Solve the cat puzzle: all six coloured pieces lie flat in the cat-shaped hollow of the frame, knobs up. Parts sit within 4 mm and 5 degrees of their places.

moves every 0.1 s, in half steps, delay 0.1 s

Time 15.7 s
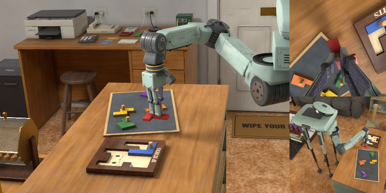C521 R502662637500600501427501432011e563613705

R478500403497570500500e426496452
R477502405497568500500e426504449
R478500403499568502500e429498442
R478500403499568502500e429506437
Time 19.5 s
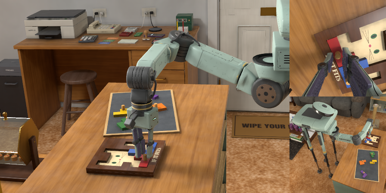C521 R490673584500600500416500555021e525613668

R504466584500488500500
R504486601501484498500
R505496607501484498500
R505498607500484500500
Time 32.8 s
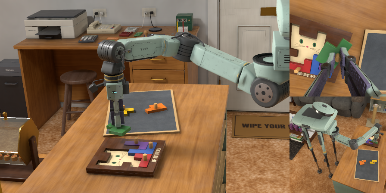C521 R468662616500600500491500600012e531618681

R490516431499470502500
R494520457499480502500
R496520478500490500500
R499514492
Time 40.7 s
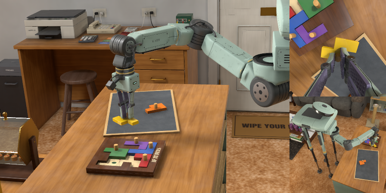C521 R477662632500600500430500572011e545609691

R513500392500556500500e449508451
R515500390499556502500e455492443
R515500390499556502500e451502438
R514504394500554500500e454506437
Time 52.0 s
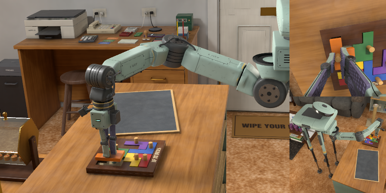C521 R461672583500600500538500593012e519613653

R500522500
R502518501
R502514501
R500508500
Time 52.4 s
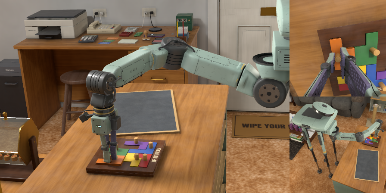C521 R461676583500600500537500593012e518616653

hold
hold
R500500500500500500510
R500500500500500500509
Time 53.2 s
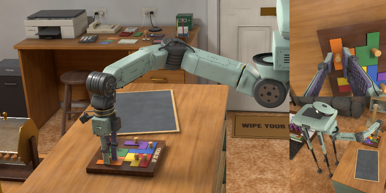C521 R461677583500600500537500593021e518616654

R500474500
R499452502
R502434504500500500540
R508422513500500500540
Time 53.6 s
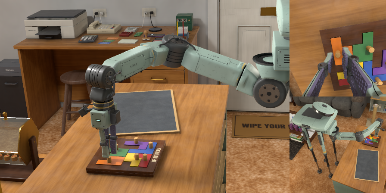C521 R461669583500600500537500593021e519613653

R514416525500500500540
R520418537500500500540
R527424544501500498540e522480531
R528432547501500498540e517496534
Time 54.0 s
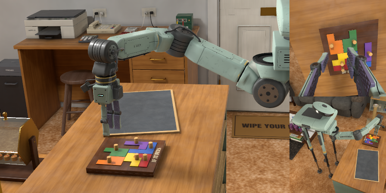C521 R465651589499600500537501593048e523605656

R525444545501500498540e518494533
R518460533501500498540
R510476520500500500540
R504490508500500500540
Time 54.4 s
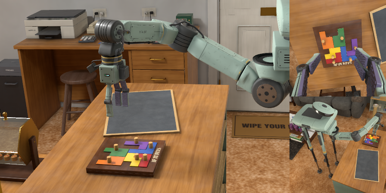C521 R470640598500600500537500593084e527603663

R500498503501500498532
hold
hold
R500500500
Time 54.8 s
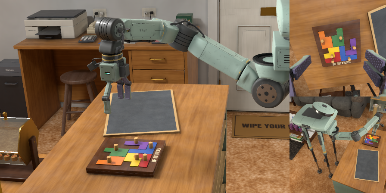C521 R470639598500600500537500593118e528602663

hold
hold
hold
hold
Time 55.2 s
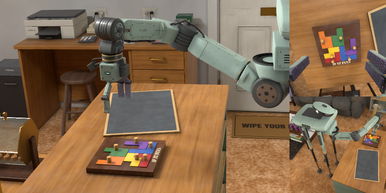C521 R470639598500600500537500593120e528602663

hold
hold
hold
hold
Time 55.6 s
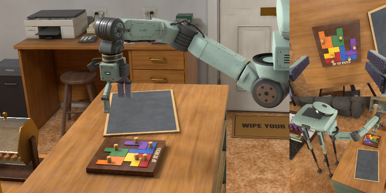C521 R470639598500600500537500593120e528602663

done
